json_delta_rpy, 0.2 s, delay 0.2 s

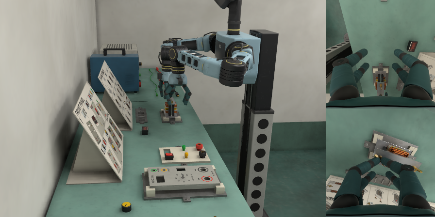R 382 -33 114, 1 -1 -100, -31 95 -1, 0, tips 19 -8 131, 19 8 130, -19 20 131, -19 -20 131. L 363 237 161, 0 0 -100, 100 -1 0, 55, tips 19 36 131, 19 -35 131, -19 -35 131, -19 36 131. Base. Camera 582 1777 635, -9 -95 -31, -100 10 1

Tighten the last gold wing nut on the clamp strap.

{"right": {"position": {"x": 0.0, "y": -1.6, "z": 0.1}, "rotation": {"roll": 0.0, "pitch": 0.2, "yaw": -5.6}, "grip": 0.18, "thumb": {"thumb_x": 0.0, "thumb_y": -4.7, "thumb_z": 1.1}, "index": {"index_x": 0.0, "index_y": 3.7, "index_z": 0.9}}, "left": {"position": {"x": 0.1, "y": -0.4, "z": 0.0}, "grip": 0.50}}
